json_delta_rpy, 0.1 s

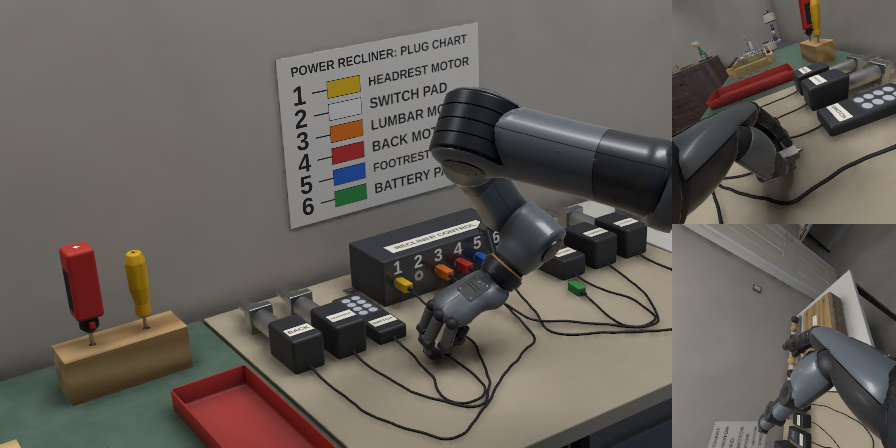R 486 -18 383, 55 83 7, 79 -49 -37, 96, tips 17 -13 122, 29 106 123, 6 107 125, -18 107 121. L 318 585 19, 16 31 -94, 74 -66 -9, 13, tips 16 -30 123, 25 -61 124, 6 -60 125, -13 -40 66. Camera -1032 382 754, 90 23 -36, 23 -97 -7

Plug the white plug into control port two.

{"left": {"grip": 0.00, "thumb": {"thumb_x": 2.1, "thumb_y": -13.8, "thumb_z": -9.1}, "index": {"index_x": -1.1, "index_y": 7.6, "index_z": -4.0}, "middle": {"middle_x": 0.0, "middle_y": 7.3, "middle_z": -4.0}, "ring": {"ring_x": 0.0, "ring_y": 0.0, "ring_z": -1.0}}}
